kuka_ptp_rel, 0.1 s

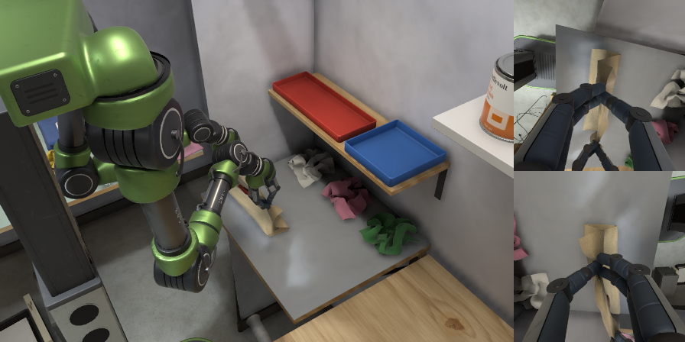R joints -45 -1 102 -34 -67 -132, 445 42 996, 12 0 -99, -99 0 -12, 0, tips 0 -5 145, 12 5 147, -12 5 147. L joints -6 -21 123 -9 -56 -167, 422 203 1015, 12 0 -99, 99 9 12, 0, tips 0 4 145, 12 0 145, -12 -4 147. Torso joints 816. Base. Camera -50 -884 1997, 35 68 -64, 86 -50 -7

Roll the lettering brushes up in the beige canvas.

R: PTP_REL {A1 -0.56, A2 -0.49, A3 0.15, A4 -0.36, A5 -0.05, A6 0.71}
L: PTP_REL {A1 -0.38, A2 -1.03, A3 0.09, A4 -0.69, A5 0.91, A6 0.60}
